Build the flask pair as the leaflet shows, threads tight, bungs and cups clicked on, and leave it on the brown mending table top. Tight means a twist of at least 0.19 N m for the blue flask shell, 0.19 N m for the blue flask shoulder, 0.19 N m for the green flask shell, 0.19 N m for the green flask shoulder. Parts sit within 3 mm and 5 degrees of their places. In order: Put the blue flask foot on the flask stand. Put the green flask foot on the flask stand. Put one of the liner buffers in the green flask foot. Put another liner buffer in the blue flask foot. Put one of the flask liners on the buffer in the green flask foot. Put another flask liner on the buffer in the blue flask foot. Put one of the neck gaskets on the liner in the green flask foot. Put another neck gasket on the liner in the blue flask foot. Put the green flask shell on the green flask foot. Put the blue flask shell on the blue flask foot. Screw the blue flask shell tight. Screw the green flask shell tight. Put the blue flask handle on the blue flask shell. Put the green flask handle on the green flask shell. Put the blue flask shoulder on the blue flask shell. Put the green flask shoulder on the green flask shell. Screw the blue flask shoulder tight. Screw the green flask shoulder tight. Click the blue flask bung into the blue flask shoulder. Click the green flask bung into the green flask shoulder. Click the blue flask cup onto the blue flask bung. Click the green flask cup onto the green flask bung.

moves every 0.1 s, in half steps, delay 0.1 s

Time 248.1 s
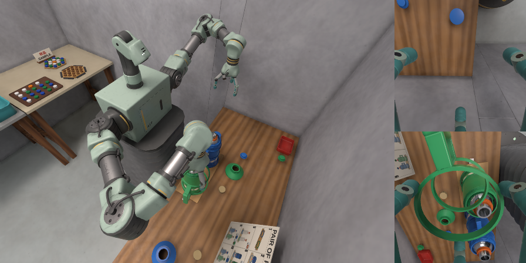C552 R505668327500600499462501593110t500434648i553530647m446530647e462626275 L549663454500600500400500498120t500568647i559466647m441466647e516607516

R495526612502512500500
R494568584
R496588546502506500500
R495582520
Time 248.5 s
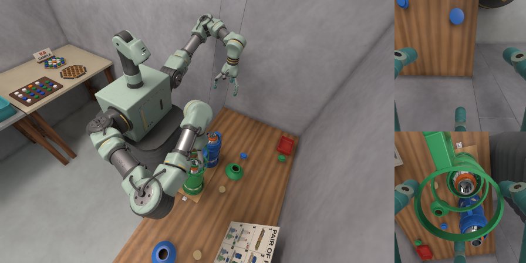C552 R505669347500600499468500595110t500434648i553530647m446530647e476628285 L549663454500600500400500498120t500568647i559466647m441466647e516607516

R496554504
hold
hold
hold
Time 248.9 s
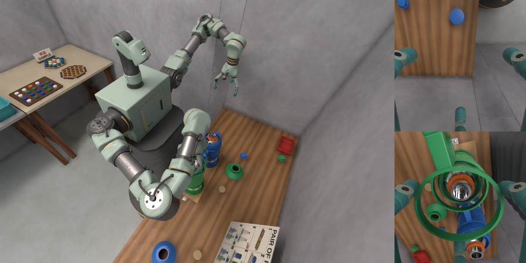C552 R504680349500600500470500595110t500434648i553530647m446530647e478637286 L549663454500600500400500498120t500568647i559466647m441466647e516607516

hold
hold
hold
hold
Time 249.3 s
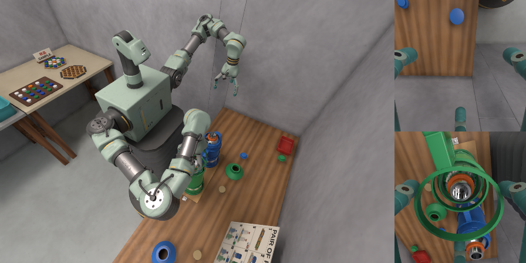C552 R505680349500600500470500595110t500434648i553530647m446530647e478637286 L549663454500600500400500498120t500568647i559466647m441466647e516607516

hold
hold
R496498498
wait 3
Ri486493501
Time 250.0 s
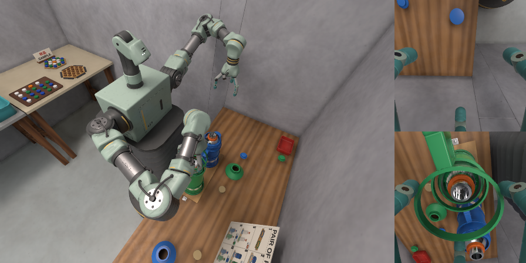C552 R504680349500600500470500595110t500434648i553530647m446530647e478637286 L549663454500600500400500498120t500568647i559466647m441466647e516607516

R494500502498500500500
R492502504496498500500
R492506506
R494508504
R496510502
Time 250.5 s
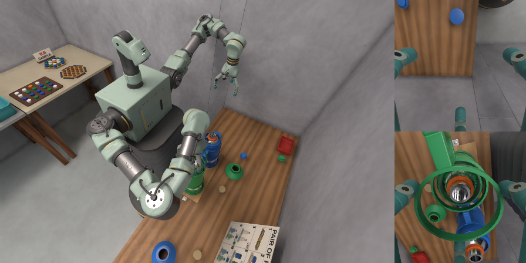C552 R504681349500600499469501595110t500434648i554530647m446530647e479637286 L549663454500600500400500498120t500568647i559466647m441466647e516607516

R496512498
R496512498
R496512498
R496512500
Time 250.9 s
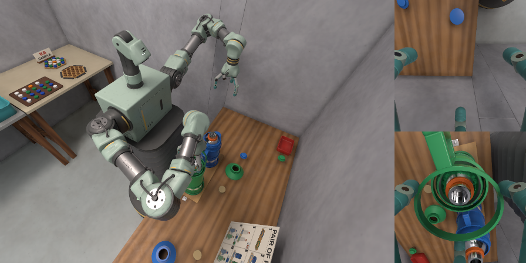C552 R504683349500600499469501595110t500434648i554530647m446530647e479638286 L549663454500600500400500498120t500568647i559466647m441466647e516607516

R498510500
R498510500
hold
R498508500
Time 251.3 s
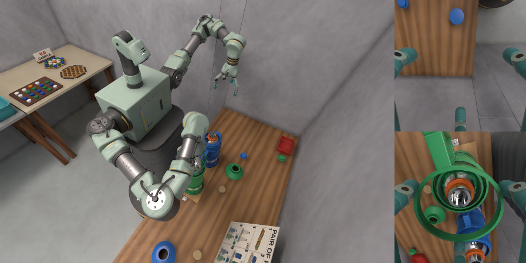C552 R504685349500600499469501595110t500434647i554529647m446530647e479639286 L549663454500600500400500498120t500568647i559466647m441466647e516607516

R498498500
hold
hold
hold
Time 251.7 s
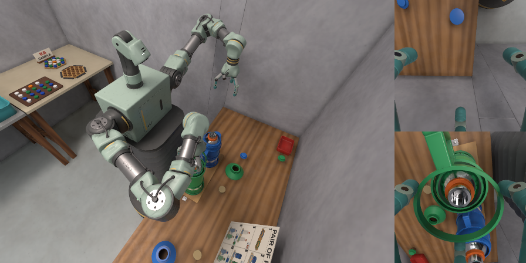C552 R504685349500600499469501595110t500434647i554529647m446530647e479640286 L549663454500600500400500498120t500568647i559466647m441466647e516607516

hold
hold
hold
hold
R496486500
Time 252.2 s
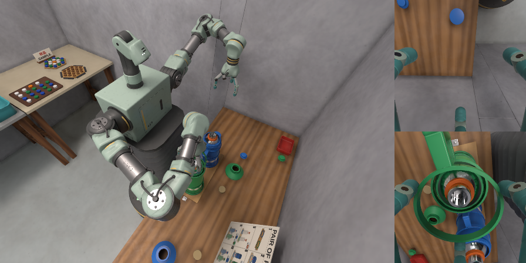C552 R504685349500600499469501595110t500434647i554529647m446530647e479640286 L549663454500600500400500498120t500568647i559466647m441466647e516607516

R496476500
R496476500i485494500m513492500
hold
hold
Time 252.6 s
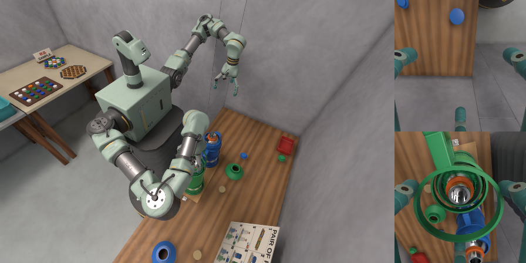C552 R504682350500600499469501595110t500434647i553530647m446530647e479638286 L549663454500600500400500498120t500568647i559466647m441466647e516607516

hold
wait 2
R498500500498500502500
R498502500
R498506500
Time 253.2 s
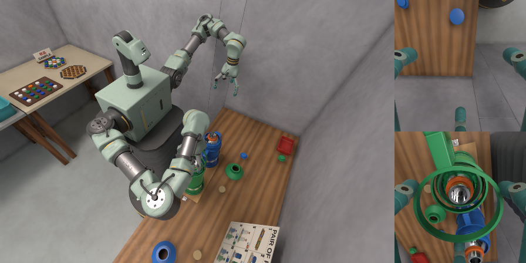C552 R504682350499600498469501595110t500434647i553530647m446530647e479637286 L549663454500600500400500498120t500568647i559466647m441466647e516607516

R496508500
R496510500
R496510500
R496508498
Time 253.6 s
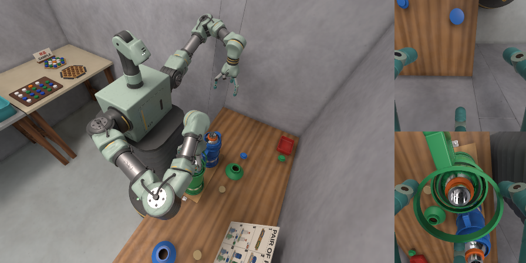C552 R504684350499600498469502595110t500434647i553530647m446530647e479638287 L549663454500600500400500498120t500568647i559466647m441466647e516607516

R496508498i487493500m514494500
R498506500
R498504500
R498502500
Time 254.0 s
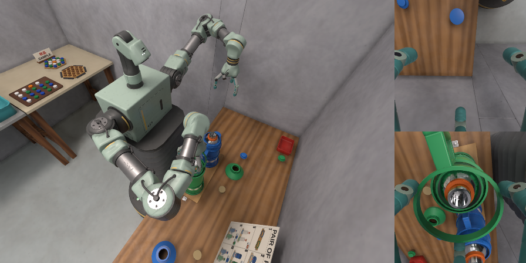C552 R504686349499600498469502595110t500434647i553529647m446530647e479639287 L549663454500600500400500498120t500568647i559466647m441466647e516607516

hold
hold
hold
R494500500500502500500
R494504500
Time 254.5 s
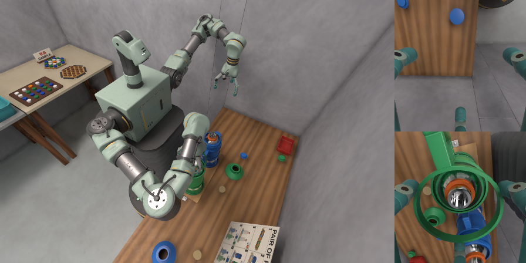C552 R504686350499600498469502595110t500434647i553529647m446530647e479640287 L549663454500600500400500498120t500568647i559466647m441466647e516607516

R494522500
R496540500
R496560500
R496570500
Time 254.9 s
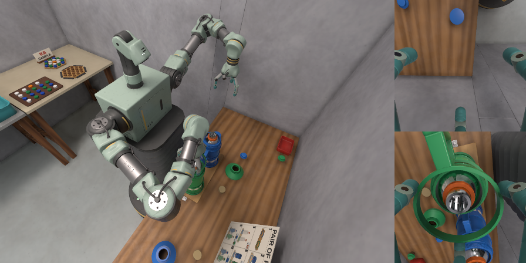C552 R504690350499600498470502595110t500434647i553529647m446530647e479642286 L549663454500600500400500498120t500568647i559466647m441466647e516607516

R496568500
R496560500
R496538500
hold
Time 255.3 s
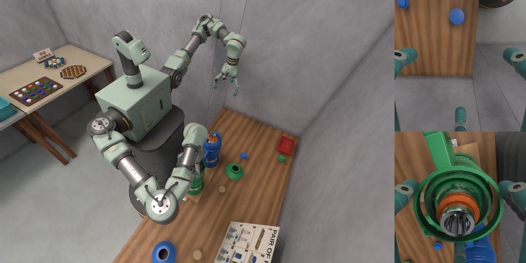C552 R503702350499600498469502595110t500434647i553529647m446530647e479650286 L549663454500600500400500498120t500568647i559466647m441466647e516607516

hold
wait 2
R498500500498500502500m513492500
R500500500
R502504500498498504500
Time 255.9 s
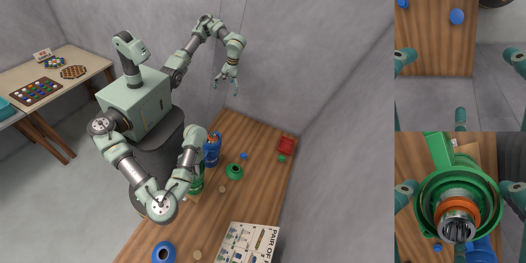C552 R503703350499600498470502595110t500434647i553529647m446530647e479652286 L549663454500600500400500498120t500568647i559466647m441466647e516607516

R500506500
R500510500
R498512500
R498512500
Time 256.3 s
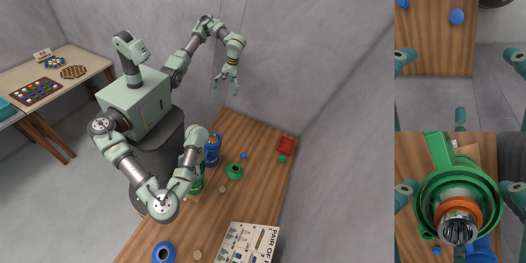C552 R504704350497600497469502595110t500434647i553529647m446529647e479652287 L549663454500600500400500498120t500568647i559466647m441466647e516607516

R496512500
R496512500
R496512500
R498512500
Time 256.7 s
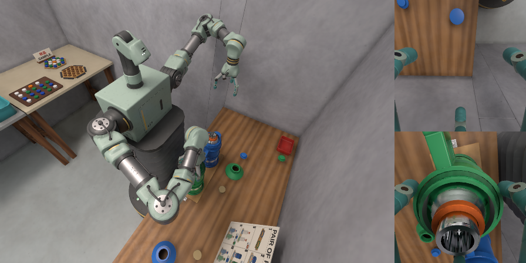C552 R504707350497600497469502595110t500434647i553529647m446529647e479654287 L549663454500600500400500498120t500568647i559466647m441466647e516607516

R498512500
R498512500
R496510500
R496510498
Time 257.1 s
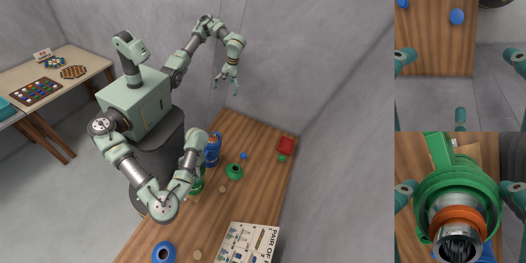C552 R504709350497600497469502595110t500434647i553529647m446529647e479655287 L549663454500600500400500498120t500568647i559466647m441466647e516607516

R496510498t499509501i488493500m514494501
R498512498
R498512500
R498512500
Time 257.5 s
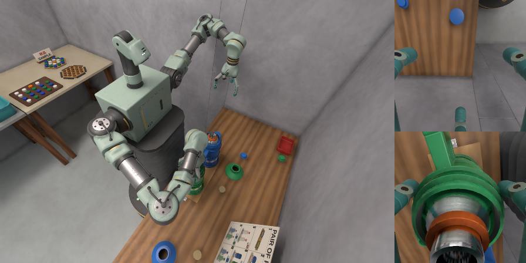C552 R504711350497600497469502595110t500434647i553529647m446530647e479657287 L549663454500600500400500498120t500568647i559466647m441466647e516607516

R496512500
R496510500
R496508500
R498506500
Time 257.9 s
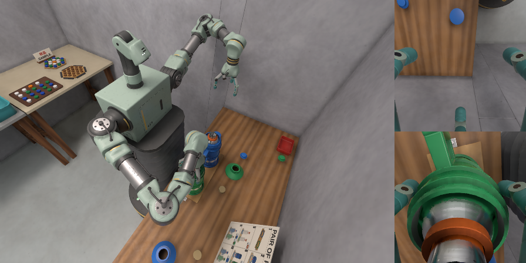C552 R504714350497600497469502595110t500434647i554529647m446530647e478658287 L549663454500600500400500498120t500568647i559466647m441466647e516607516

Rt499508501i487493500m513492500
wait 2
R498500498t499507501i490495501m509494501
R498498498t500502500i496498500m503498500
Rt500499500i501500500m499501500
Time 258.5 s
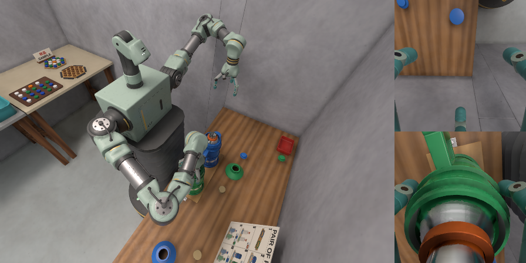C552 R504714350497600497469502595111t500433647i554529647m446530647e478659287 L549663454500600500400500498120t500568647i559466647m441466647e516607516

Rt500498500i502501500m498501500
Rt500497500i503502500m497502500
R496494500t500496500i503502500m497502500
R496468500t500494500i508506500m492505500
R496436500
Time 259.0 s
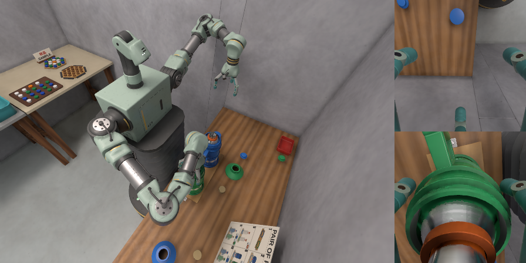C552 R504714350497600497469502595120t500429647i558531647m442532647e478659287 L549663454500600500400500498120t500568647i559466647m441466647e516607516

R498400500m495504500
R496378498t500500499i502502499
R491368484500492500500
R484372465500484500500
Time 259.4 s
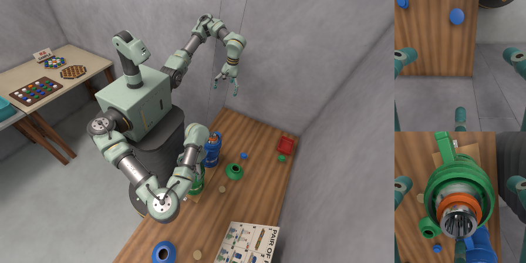C552 R504699350497600497469502595132t500425647i564536647m436537647e480650287 L549663454500600500400500498120t500568647i559466647m441466647e516607516

R471400431502474500500
R459434400502468500500
R452472378502462500500
R448502371502460500500
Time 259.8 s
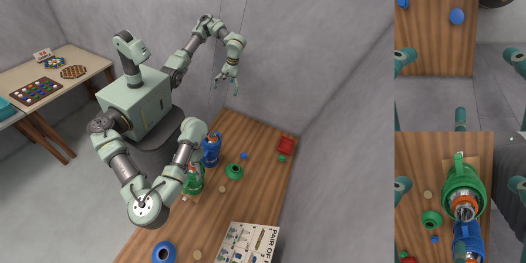C552 R500684339498600497455502590133t500426646i564537646m436537647e472636280 L549663454500600500400500498120t500568647i559466647m441466647e516607516

R450532375502460500500
R453556384502462500500
R457574390500462500500
R457584394500462500500
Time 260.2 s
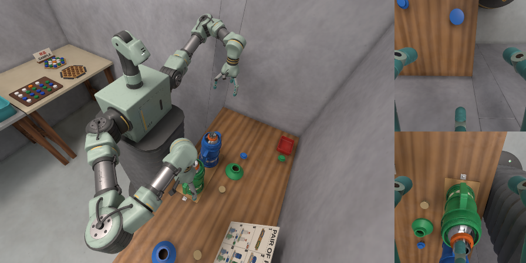C552 R492689318499600498437500577133t500426646i565537646m436537647e450636268 L549663454500600500400500498120t500568647i559466647m441466647e516607516

R457588396500460500500
R457588396500460500500
R459588396500460498500
R459588396500462498500
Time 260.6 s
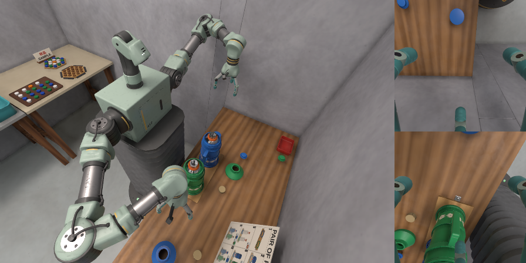C552 R486704301499600499421500561133t500426646i565537646m436537647e431642262 L549663454500600500400500498120t500568647i559466647m441466647e516607516

R459588396500462498500
R459588396500462500500
R459590398500460500500
R459590398500460500500
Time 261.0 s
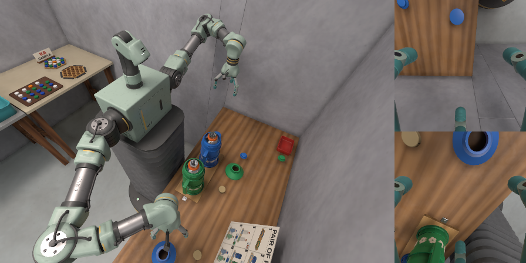C552 R480718284499600499410500543133t500426646i565537646m436537647e416648261 L549663454500600500400500498120t500568647i559466647m441466647e516607516

R461588402500460498500
R462586408500464498500
R471580429500468498500
R478568453500476498500
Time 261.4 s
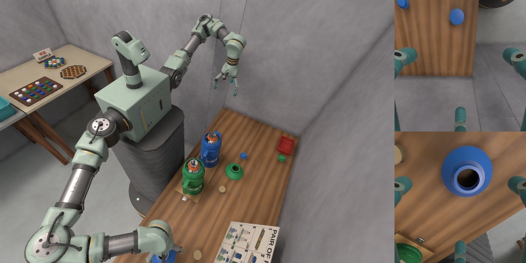C552 R474733268500600500403500522133t500426646i565537646m436537647e408652261 L549663453500600500400500498120t500568647i559466647m441466647e516607516

R489544477
hold
hold
R498498502500498500500
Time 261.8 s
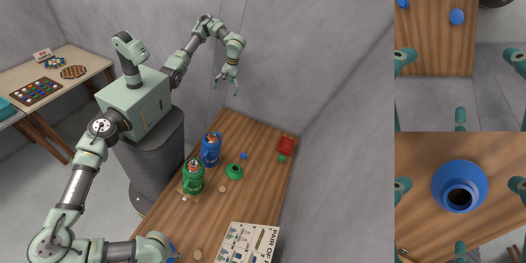C552 R472741264500600500401500514133t500426646i565537646m436537647e407655262 L549663453500600500400500498120t500568647i559466647m441466647e516607516

R498498502
hold
hold
R500520502
R500544502
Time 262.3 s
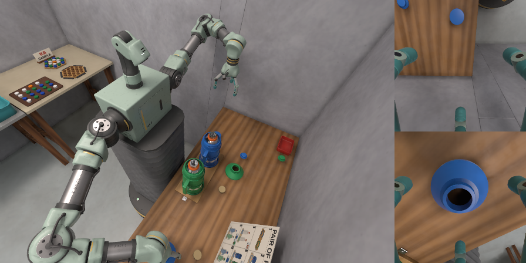C552 R472741264500600500401500513133t500426646i565537646m436537647e407655262 L549663454500600500400500498120t500568647i559466647m441466647e516607516

R500568502498500500500
R500576502
R500572502
R498560502
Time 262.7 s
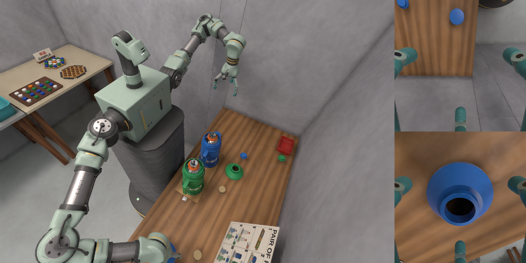C552 R472750264500600500401500513133t500426646i565537646m436537647e409659262 L549663454500600500400500498120t500568647i559466647m441466647e516607516

R498538502
hold
hold
hold
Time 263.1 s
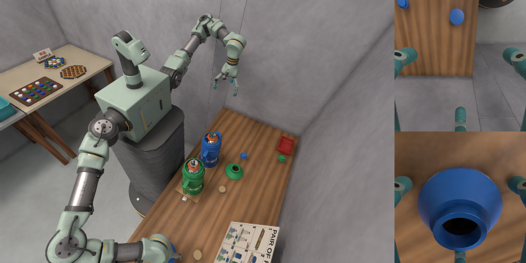C552 R472758264500600500401500513133t500426646i565537646m436537647e411663263 L549663453500600500400500498120t500568647i559466647m441466647e516607516

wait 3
R500498502
hold
hold
R500498502t500510500i492496500m506496499
Rt500514500i489494500m510495499
Ri489494500m510495499
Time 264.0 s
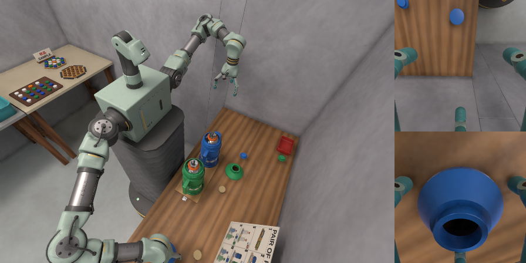C552 R472758264500600500401500513128t500428646i563536646m437536647e412663263 L549663454500600500400500498120t500568647i559466647m441466647e516607516

Rt500506500i495497500m509495500
Rt500503500i499500500
Rt500498501i491495501m508495501
Rt500511502i474485499m524486499
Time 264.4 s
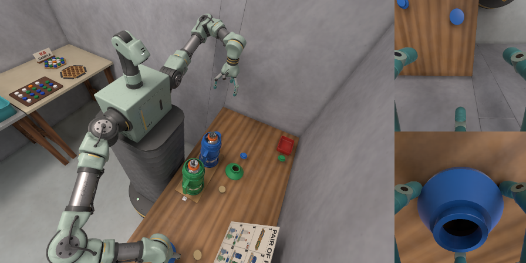C552 R472758264500600500401500513108t500439646i555531646m447531646e412663263 L549663454500600500400500498120t500568647i559466647m441466647e516607516

Rt500525500i459477492m539478493
Rt500531498i457477490m542478491
hold
R500484504500494500500
R503456512500482500500
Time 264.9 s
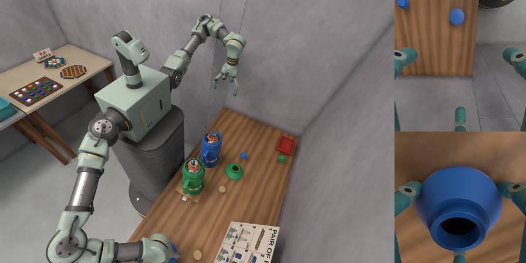C552 R473758264500600500401500513104t500438647i552528647m448528647e412663263 L549663454500600500400500498120t500568647i559466647m441466647e516607516

R511426529500466500500t500529498i459478491m540480491
R522404551500448500500t500527498i461479492m539481492
R529396571500436502500t500526499i463479493m537482493
R536394586500430502500t500525499i464480493m536482494e534450492
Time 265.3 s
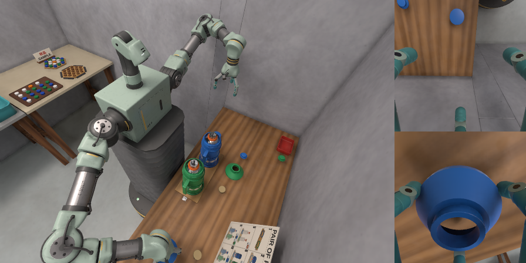C552 R474749268501600500400501498104t500438647i552528647m448528647e411659262 L549662453500600500400500498120t500568647i559466647m441466647e516607516

R538394592500428502500t500524499i464480494m535482494
R540396592500426500500i465481494
R538396592500426500500t500523499m534483494
R538398592502428500500
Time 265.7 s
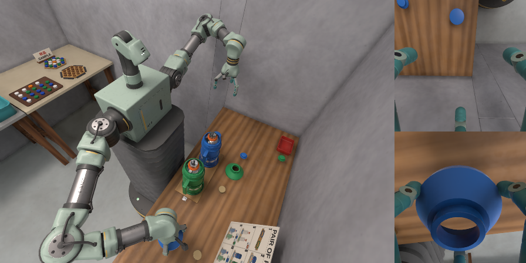C552 R480732282500600499409500459104t500438647i553528647m448528647e417651261 L549663454500600500400500498120t500568647i559466647m441466647e516607516

R538398594502428502500
R538398594502428502500
R538396594500426502500i466481495m533483495
R538396592500428500500
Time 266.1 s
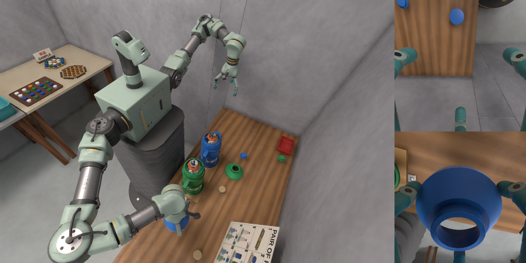C552 R487716297500600500433500425104t500438647i553528647m448528647e428643261 L549663454500600500400500498120t500568647i559466647m441466647e516607516

R540396592500428500500
R538398592502428500500
R540400594502428500500
R540404596502428500500
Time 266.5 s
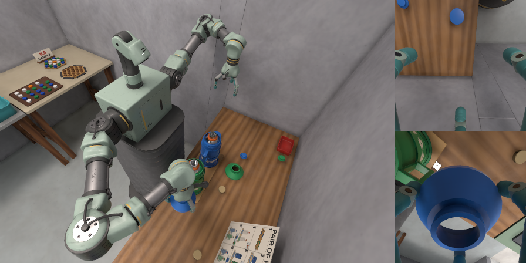C552 R494700312500600500469500405104t500438647i553528647m448528647e442632265 L549663454500600500400500498120t500568647i559466647m441466647e516607516

R541412602500428500500
R545424608500426500500
R549442616500426500500
R550462623502428500500
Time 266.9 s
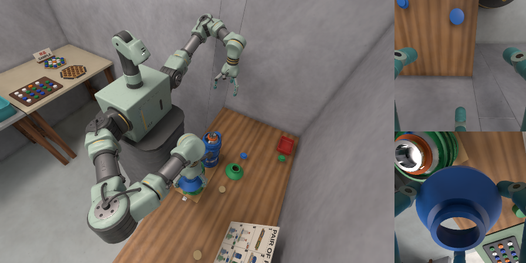C552 R501685328500600500510500401104t500438647i553528647m448528647e457621274 L549663454500600500400500498120t500568647i559466647m441466647e516607516

R552480627502428500500
R552492629502428500500
R554498629502428498500
R554502629502428498500i466480495
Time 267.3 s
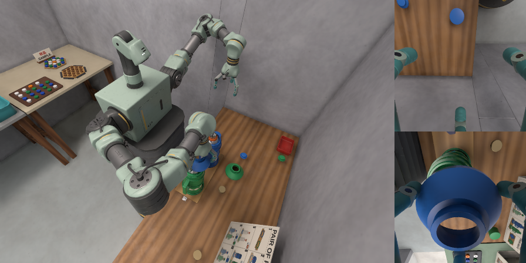C552 R510681349499600500549500413104t500438647i553528647m448528647e475616288 L549663454500600500400500498120t500568647i559466647m441466647e516607516

R554504629500428498500
R554506629500426498500
R552508629500426498500
R552510629502426500500
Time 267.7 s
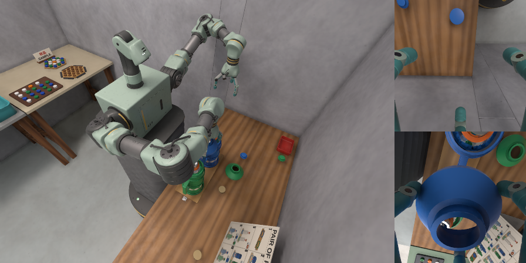C552 R519682370499600500580500440104t500438647i553528647m448528647e490614307 L549663454500600500400500498120t500568647i559466647m441466647e516607516

R547526616502432500500
R538556592502440498500
R523578561502456498500
R511582531
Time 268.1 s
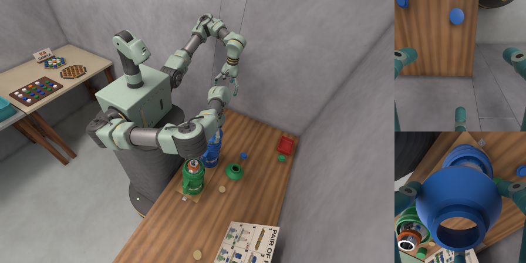C552 R528686390499600500597501476104t500438647i553528647m449528647e499616326 L549663454500600500400500498120t500568647i559466647m441466647e516607516

R502562510
R496536500
hold
hold
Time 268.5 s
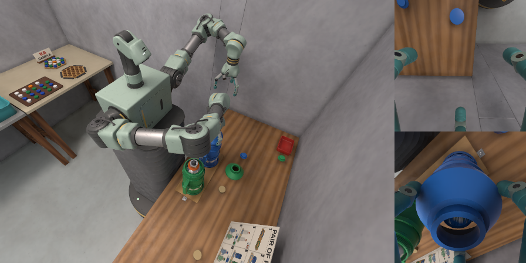C552 R530697393500600500599500487104t500438647i553528647m449528647e502624330 L549663454500600500400500498120t500568647i559466647m441466647e516606516

Ri466480494m533482494
hold
hold
hold
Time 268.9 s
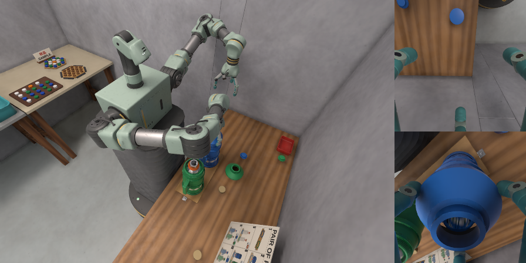C552 R529698394500600500599500487104t500438647i553528647m449528647e502624330 L549663454500600500400500498120t500568647i559466647m441466647e516607516

Rt501522499m532482495
R496496496
Ri467481495
hold
Rm531483496
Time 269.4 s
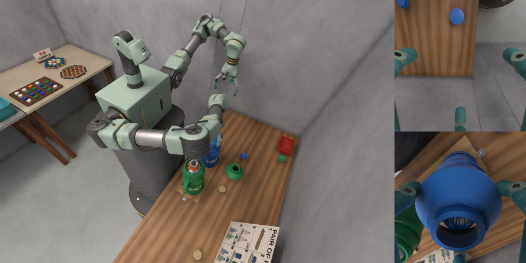C552 R529698393500600501599500486104t500438647i553527647m449528647e502624330 L549663454500600500400500498120t500568647i559466647m441466647e516607516

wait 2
R498498498
R498500496
R500502496
R498506496
R498506498
R496508498
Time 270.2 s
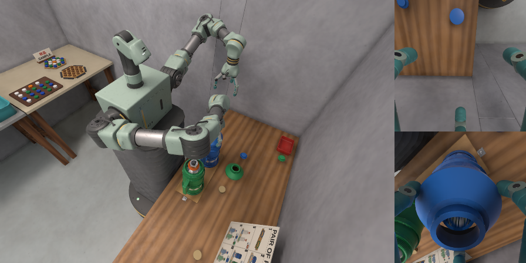C552 R530699393500600500599500486104t500438647i553527647m449528647e502624329 L549663454500600500400500498120t500568647i559466647m441466647e516607516

R496508500
R496508500
hold
hold
